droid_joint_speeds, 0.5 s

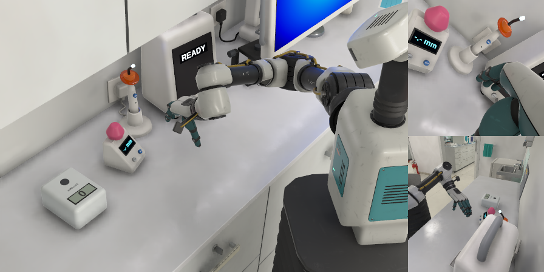R joints 6 64 126 -159 109 -112, 369 -417 948, -6 -22 -97, 59 -79 14, 96, tips 16 -12 123, 21 105 124, 4 106 125, -13 106 122, -28 104 103. Torso joints 340. Camera 508 994 2140, -10 -75 -65, -99 11 4

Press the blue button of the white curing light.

[-0.01, 0.02, 0.05, 0.02, 0.02, 0.03, 0.00, 0.000, 0.000, 0.000, 0.000, 0.000, 0.000, 0.000, 0.000, 0.000, 0.000, 0.000, 0.000, 0.000, 0.000, 0.000, 0.000]
